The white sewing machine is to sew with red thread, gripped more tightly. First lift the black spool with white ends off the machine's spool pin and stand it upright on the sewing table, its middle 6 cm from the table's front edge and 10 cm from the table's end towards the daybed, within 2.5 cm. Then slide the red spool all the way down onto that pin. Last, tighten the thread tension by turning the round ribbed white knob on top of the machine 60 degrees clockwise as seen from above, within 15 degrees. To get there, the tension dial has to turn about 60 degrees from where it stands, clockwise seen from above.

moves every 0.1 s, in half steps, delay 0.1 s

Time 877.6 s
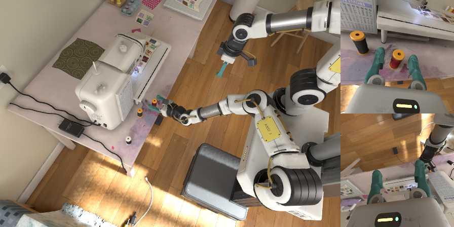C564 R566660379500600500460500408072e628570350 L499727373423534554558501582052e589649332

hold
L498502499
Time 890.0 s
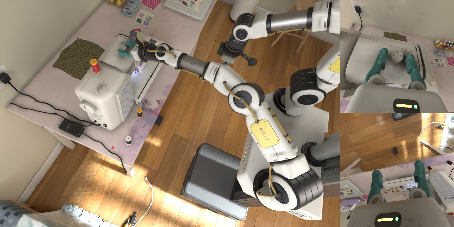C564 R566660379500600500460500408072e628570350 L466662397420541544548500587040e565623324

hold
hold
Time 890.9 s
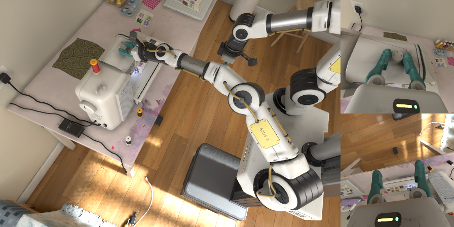C564 R566660379500600500460500408072e628570350 L466663397420541544548501588027e564622323

hold
Le480490484
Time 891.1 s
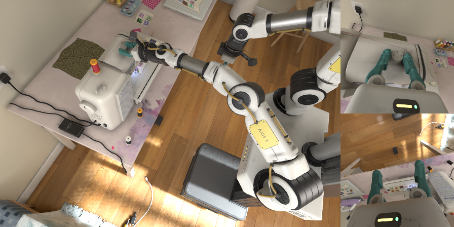C564 R566660379500600500460500408072e628570350 L466662397420540544548501588027e563621322

hold
L499496497501510498500e483486483
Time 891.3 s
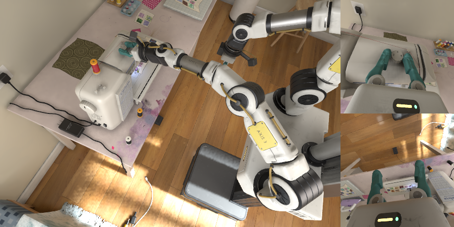C564 R566660379500600500460500408072e628570350 L466662397420540544548501588027e562620321

L501496498501520498500
L501496498501530498500
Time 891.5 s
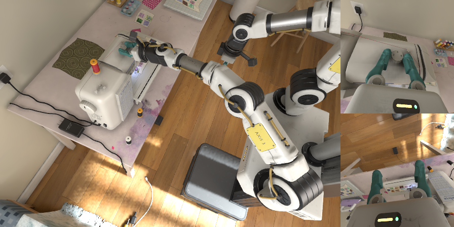C564 R566660379500600500460500408072e628570350 L466662397422541547552501586027e560618320

L501496498502534501500
L501496498502536501500e476490478
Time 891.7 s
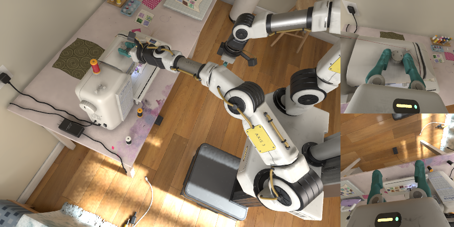C564 R565660379500600500460500408072e628570350 L466663397429541558563501577027e559616318

L501496498502536501500
L501496498500538500500
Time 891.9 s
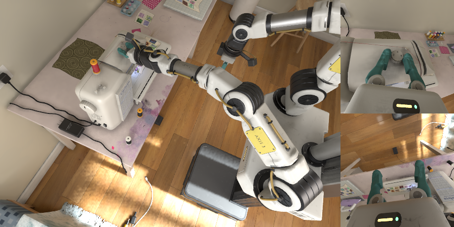C564 R565660379500600500460500408072e628570350 L466663397435541564570501571027e556616315

L501496498502538501500
L501496498503534499500
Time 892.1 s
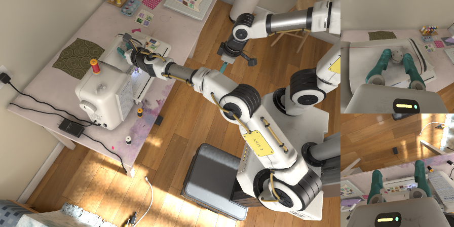C564 R565660379500600500460500408072e628570350 L466663397444541572579501561027e553616313

L501496498501528498500
L501496498500516500500
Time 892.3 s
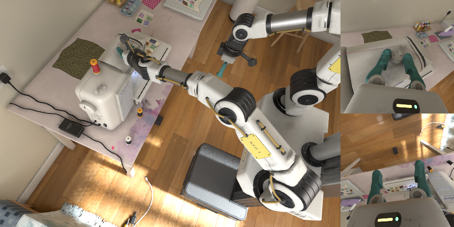C564 R565660379500600500460500408072e629570350 L466663397453541578586500552027e551618312

L501496498502506501512
L501496498502502501500
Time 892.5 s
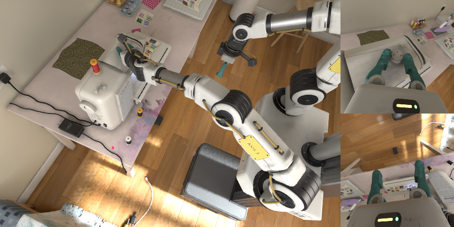C564 R565660379500600500460500408072e629570350 L466663397456541580588500548027e550619311

hold
hold
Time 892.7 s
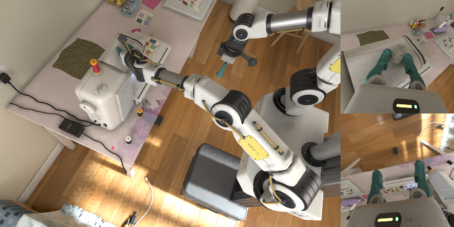C564 R566660379500600500460500408072e629570350 L466662398456541580588500548034e550619311

hold
L503498499500492500500
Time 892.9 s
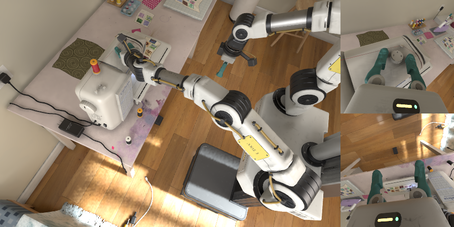C564 R565660379500600500460500408072e628570350 L466662398456541580588500547039e550619311

L503496499500480500500
L504496498500470500500
